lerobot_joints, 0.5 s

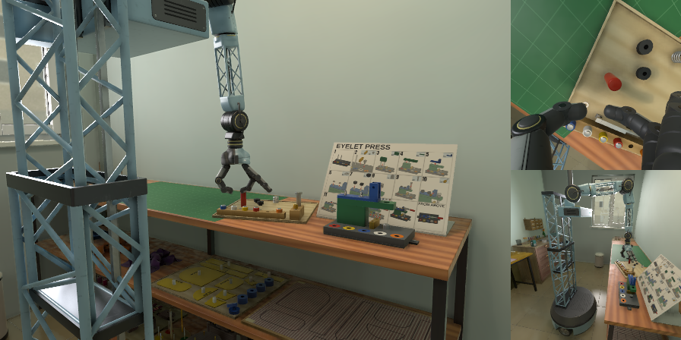R joints -25 75 -4 100 36 5 32, 603 216 74, 2 0 -100, 72 -69 1, 26, tips 0 -26 158, 30 123 159, 0 23 160, -30 125 157. Torso joints 893. Base. Camera -396 -732 332, 76 64 -12, 65 -76 -1
{"j1.pos": -24.8, "j2.pos": 74.5, "j3.pos": -3.5, "j4.pos": 100.1, "j5.pos": 35.9, "j6.pos": 5.5, "j7.pos": 31.7, "grip.pos": 17, "thumb_x.pos": 0.0, "thumb_y.pos": -26.2, "thumb_z.pos": 157.9, "index_x.pos": 30.3, "index_y.pos": 122.9, "index_z.pos": 158.7, "middle_x.pos": 0.0, "middle_y.pos": 23.0, "middle_z.pos": 160.2, "ring_x.pos": -30.3, "ring_y.pos": 124.8, "ring_z.pos": 156.7, "t1.pos": 893.3, "forward.pos": 0.0, "left.pos": 0.0, "turn_left.pos": 0.0}

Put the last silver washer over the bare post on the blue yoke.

{"j1.pos": -22.6, "j2.pos": 77.8, "j3.pos": 0.1, "j4.pos": 101.8, "j5.pos": 35.5, "j6.pos": -0.1, "j7.pos": 30.7, "grip.pos": 11, "thumb_x.pos": 0.0, "thumb_y.pos": -23.7, "thumb_z.pos": 157.1, "index_x.pos": 30.3, "index_y.pos": 124.9, "index_z.pos": 156.8, "middle_x.pos": 0.0, "middle_y.pos": 18.2, "middle_z.pos": 159.7, "ring_x.pos": -30.3, "ring_y.pos": 124.3, "ring_z.pos": 157.7, "t1.pos": 893.4, "forward.pos": 0.0, "left.pos": 0.0, "turn_left.pos": 0.0}
